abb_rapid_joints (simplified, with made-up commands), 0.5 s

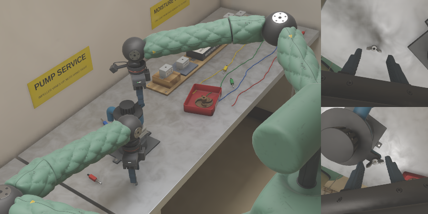R joints 111 28 -109 88 -71 83 -7, 858 -74 201, 0 0 -100, 89 -47 0, 46. L joints 100 40 -105 117 92 -79 122, 668 99 56, 0 0 -100, 72 -69 0, 54. Torso joints 512. Camera -331 654 1199, 66 -45 -60, -60 -79 -6
T_ROB_R: MoveAbsJ [111.0,27.9,-108.5,87.7,-71.5,82.5,-6.6], v10, fine, tool0;
T_ROB_R: g_MoveTo 45.7;
T_ROB_L: MoveAbsJ [100.0,40.1,-105.4,117.3,92.1,-78.7,122.1], v10, fine, tool0;
T_ROB_L: g_MoveTo 54.3;
Set_torso [512.2];

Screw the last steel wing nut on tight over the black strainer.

T_ROB_R: MoveAbsJ [110.6,27.9,-108.0,87.4,-71.8,83.0,-11.2], v10, fine, tool0;
T_ROB_R: g_MoveTo 8.1;
